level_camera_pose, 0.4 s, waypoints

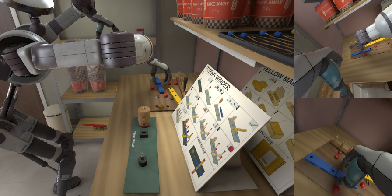R 78 454 1076, 0 100 1, 99 0 11, 45, tips 21 25 153, 30 90 155, 6 91 154. L -249 203 1147, 0 100 0, -91 0 -41, 119, tips 21 14 152, 30 -130 154, 6 -130 154. Camera 1406, -1 47 88, 100 2 0
R519613519500600501599500511045t500500500i500500500m500500500 L438551537500600500409500459119t500500500i500500500m500500500

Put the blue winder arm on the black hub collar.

R519619519500600501599500511044i500499499
